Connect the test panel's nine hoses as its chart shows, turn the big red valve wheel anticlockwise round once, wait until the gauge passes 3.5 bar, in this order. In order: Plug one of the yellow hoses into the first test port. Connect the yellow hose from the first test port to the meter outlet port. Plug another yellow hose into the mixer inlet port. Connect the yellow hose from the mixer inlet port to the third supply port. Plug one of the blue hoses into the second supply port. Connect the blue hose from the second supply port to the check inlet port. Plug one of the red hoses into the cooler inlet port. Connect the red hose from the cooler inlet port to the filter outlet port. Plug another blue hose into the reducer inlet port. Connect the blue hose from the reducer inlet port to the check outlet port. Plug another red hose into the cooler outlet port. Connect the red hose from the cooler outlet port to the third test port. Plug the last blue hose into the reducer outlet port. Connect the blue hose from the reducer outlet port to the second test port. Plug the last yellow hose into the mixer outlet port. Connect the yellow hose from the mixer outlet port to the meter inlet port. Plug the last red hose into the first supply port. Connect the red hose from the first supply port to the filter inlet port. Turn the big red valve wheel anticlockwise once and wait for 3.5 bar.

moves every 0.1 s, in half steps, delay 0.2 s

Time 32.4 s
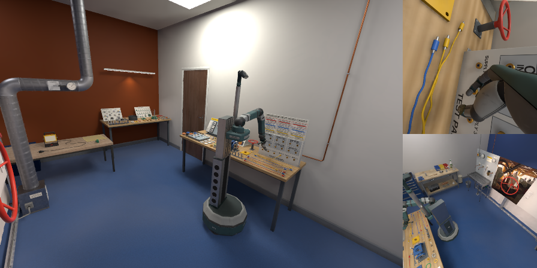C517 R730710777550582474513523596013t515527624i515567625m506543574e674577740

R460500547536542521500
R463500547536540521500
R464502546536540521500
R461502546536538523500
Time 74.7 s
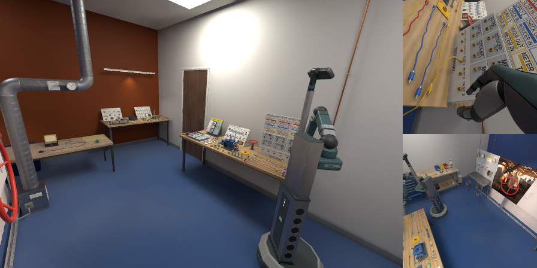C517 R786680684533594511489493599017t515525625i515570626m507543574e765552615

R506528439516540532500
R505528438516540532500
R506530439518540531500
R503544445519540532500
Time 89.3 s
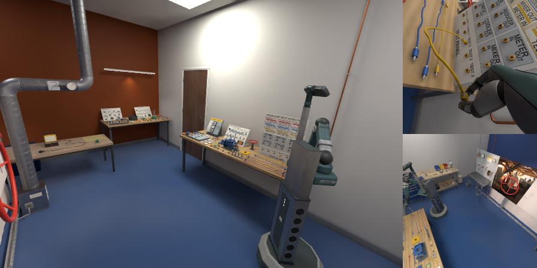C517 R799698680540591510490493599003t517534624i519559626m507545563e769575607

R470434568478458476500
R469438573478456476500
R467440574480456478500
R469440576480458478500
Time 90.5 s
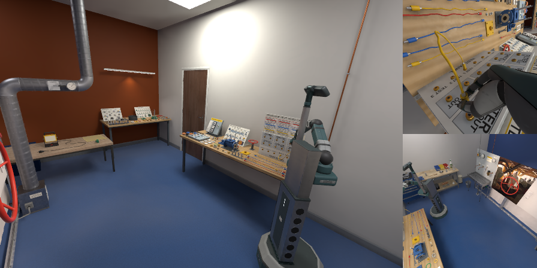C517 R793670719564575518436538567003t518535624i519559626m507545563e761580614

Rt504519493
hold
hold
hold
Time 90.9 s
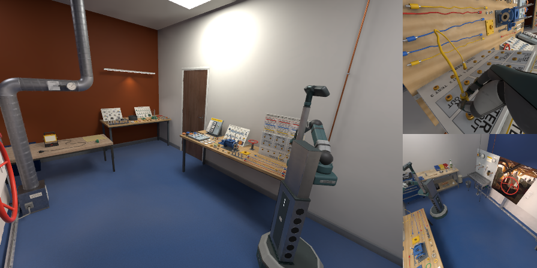C517 R793670719564575518436538567003t519534624i519559626m507545563e761582615

hold
hold
hold
hold
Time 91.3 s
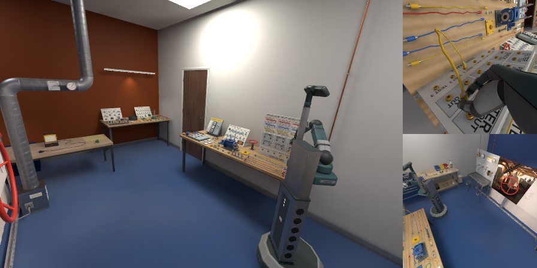C517 R793670719564575518436538567003t520534624i519559626m507545563e761582615

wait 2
R503500500
R506498503496498499500t501519493
R507498507493496499500
R509500508493494499500
R509500508493494499500
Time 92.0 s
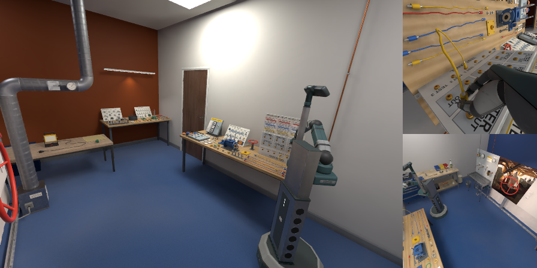C517 R794670720564575517436540566003t520534624i519559626m507545563e762582615

R507498507496496499500
R509500506
R509500506
R509498508500500500500
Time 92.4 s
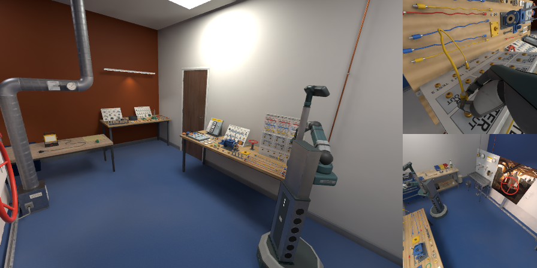C517 R796670722565575516434543562003t520534624i519559626m507545563e763586617

R507498507
R509500506
R507500504t500519493i501480491
hold
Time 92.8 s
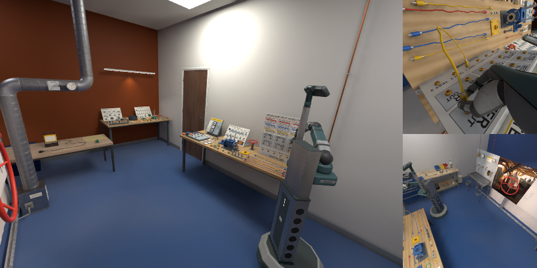C517 R798670723565574516435544562003t520534624i519559626m507545563e764588619

R500498500500500500500
R500500500
hold
hold
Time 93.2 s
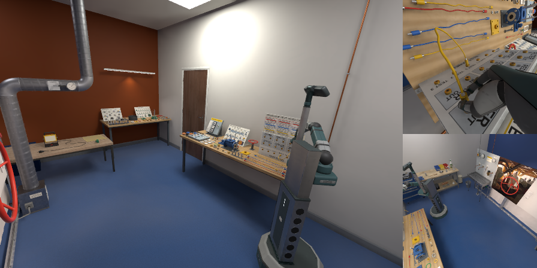C517 R798670724565574516435544562003t519534624i520559626m507545563e764589619

hold
hold
R501498501t502527489i501472486
R504498501t503529487i502470484
R506500503
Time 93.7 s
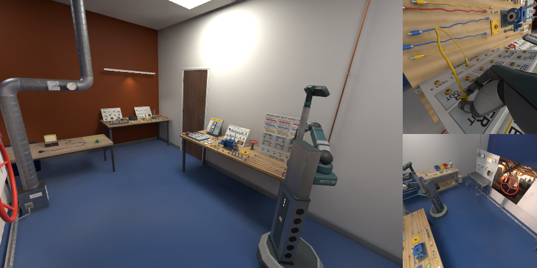C517 R798670724565574516435544562003t519534624i520559626m507545563e764589619

R506498503
R509496503i505470485
R511498503500500500500t502529487
R513498504
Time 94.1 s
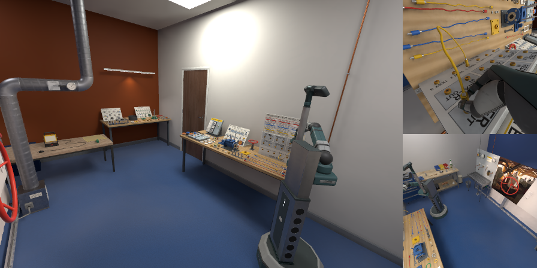C517 R798670724565574516435544561002t519535624i516559625m507545563e764589619

R513498504
R513498504501500499500
hold
hold
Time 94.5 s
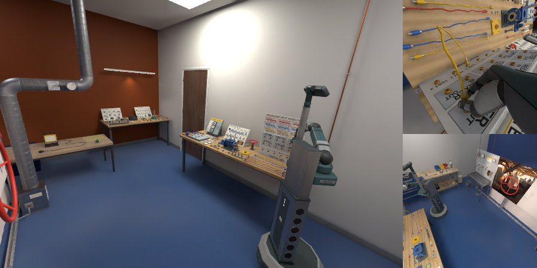C517 R798670724565574515434545561002t520535624i516559625m507545563e764590620

R513500501t500528488
R511500500
R511500503
R511498503
R511498503
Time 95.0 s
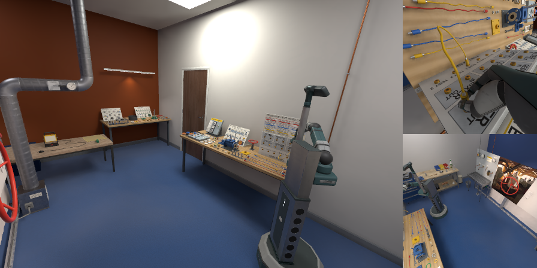C517 R799670724565574516435545561002t519535624i516559625m507545563e764590620

R511500503
hold
R513500501
R511498500
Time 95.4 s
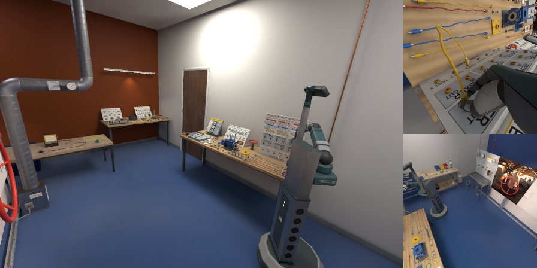C517 R799670725565574515435545561002t519535624i516559625m507545563e764590620

Rt500528487
hold
R510498501
hold
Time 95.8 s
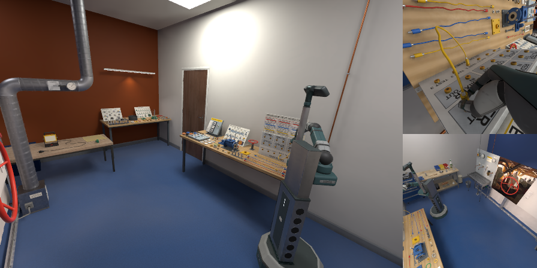C517 R799670724565574516435545561002t518535624i516559626m507545563e764590620

hold
R506498500t499515495i502483494
R501500499t500499500i500499500
R500500497501502501500t500498500i500502500
R499500496504504501500t500496500i500504500
R490502490506506503500
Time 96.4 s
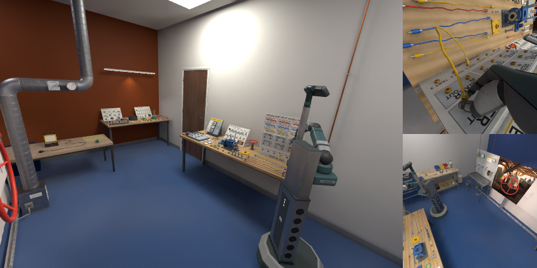C517 R799670724565574516435544561004t518534624i516561626m507545563e764590619

R481502485507506504500
R478500482509506503500m500500502
R480502483509506503500t499499500m500499505
R488502489t498499500m500499504
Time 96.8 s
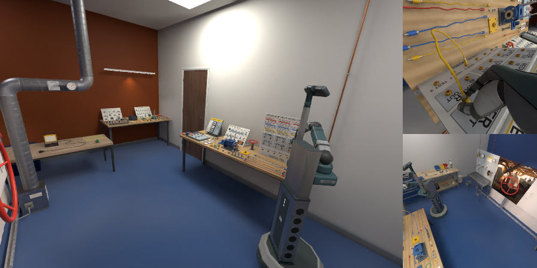C517 R796671722564575517436540566008t518531624i516564626m507545563e763585617

Rm500499507
hold
Rm499501504
Rt499504500i500493499m499500504
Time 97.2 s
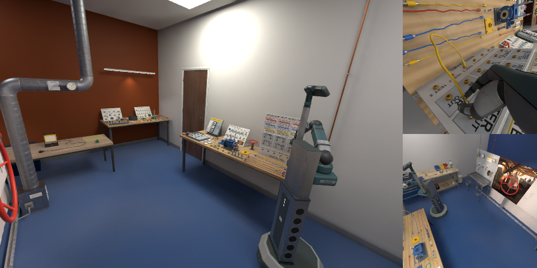C517 R794671720564575518437537568009t516530624i516564626m507544568e762583615

hold
Ri500494500
Rt500504500i501496500
Ri501496500
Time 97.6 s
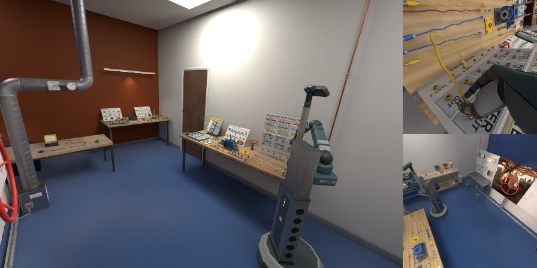C517 R794671720564575518437537568004t515533624i516559625m506543573e762583615

Rt500504500i501495500
Rt500504500i500495500
Rt500503499i500496499
R504500504t500508498i501491497m500500498
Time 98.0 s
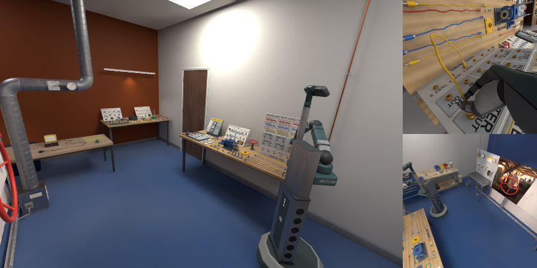C517 R794671720564575517437537568000t515536624i517555626m506543574e762583615

R511500508t501512496i502487495m500500497
R516496510t501515496i502488496
R519494512t500517495i502486495m500500497
R519494512t499519494m501500497
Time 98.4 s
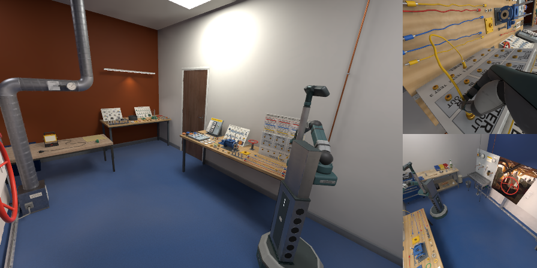C517 R794671721564575517437538568000t516535625i517552626m506543572e762584616

R520496514501500499500i503485494m501500497
R523496514501500499500m500500497
R524498512
R523500511t496515495i499485494m500500497
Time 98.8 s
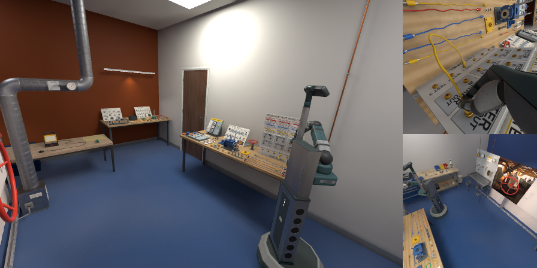C517 R795670722564575517437538568000t519536625i517552626m507543569e762585617

R520498511
Rt496516495i500483494m500500497
Rt498514496i503485495m500501498
R517500508t497510497i502489496m500501499
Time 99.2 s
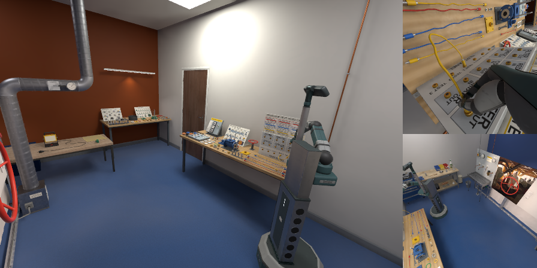C517 R796669722564575517437538568000t518538625i516554626m506543566e763585617

Rt497509497i501490497m500501502
hold
hold
Rm500499502
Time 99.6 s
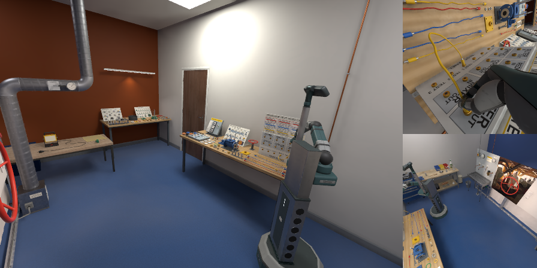C517 R796669722564575516437538568000t519537625i517553626m506544564e763585617

hold
R514500503t497505498i501496498m500499503
R510500498t497496499i500506500m500500505
R507500496t497490499i499513499m500500506
R504500493t498489500i498516500m500500505
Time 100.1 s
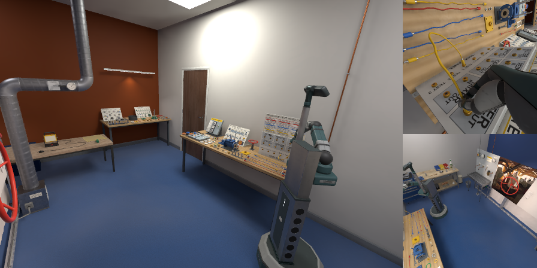C517 R796669722564575517437538568000t518537625i516554626m506543568e763585617

R498498493i498516498
R493494493501500501500i499508497
R484488493t500499500i500500499
R477480492501500501500i500496500
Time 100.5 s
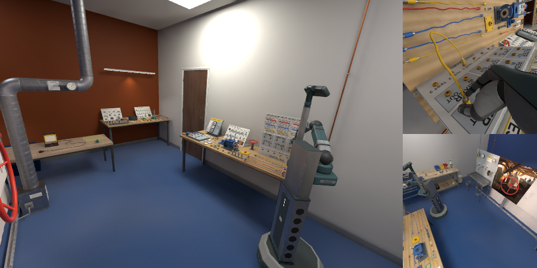C517 R796669721564575517438538568015t515527624i515570626m506543574e762583615

R472472489503500503500
R467466485503500503500
R474466472
R489472459500504503500
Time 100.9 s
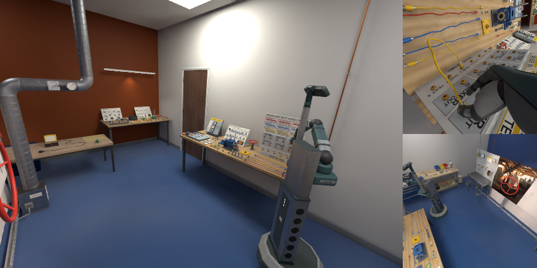C517 R791665719563575518437536569014t515526624i515568625m506543574e760579613

R527484446501514504500
R564496437502522507500
R586502431502528507500
R598506428502532507500
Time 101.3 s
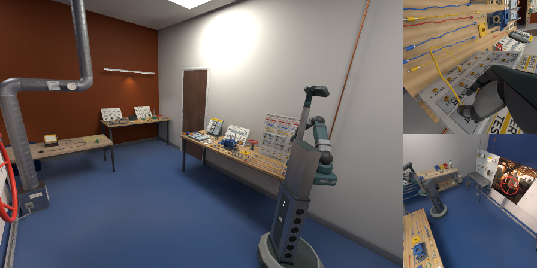C517 R790660711562576517439534572014t515526624i515567625m506543574e759571606

R601506428502534507500
R602506426503534508500
R603506425503534508500
R605506423503534506500
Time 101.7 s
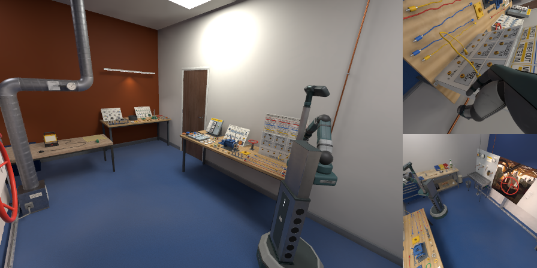C517 R810661695560580504456529585014t515526624i515567625m506543574e765567598

R600506419504534507500
R596506415504536507500
R587506407504536507500
R579506398504536507500
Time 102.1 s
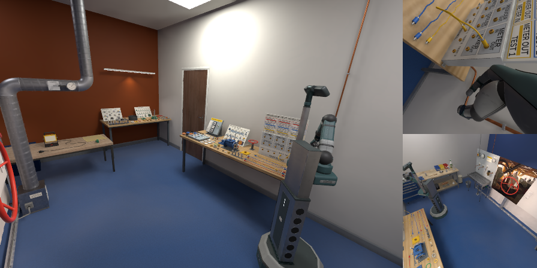C517 R834663676554584490481524595014t515526624i515567625m506543574e774565591

R570508390506536506500
R566508389506536506500
R565508387506536506500
R565506387506536506500
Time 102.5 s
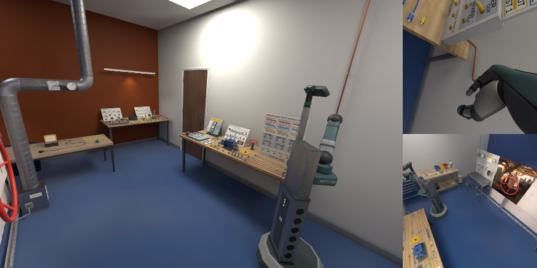C517 R849664654545587480507519598014t515526624i515567625m506543574e778562582

R563506386506538506500
R560508383506538506500
R553508379507538504500
R543508378507538504500
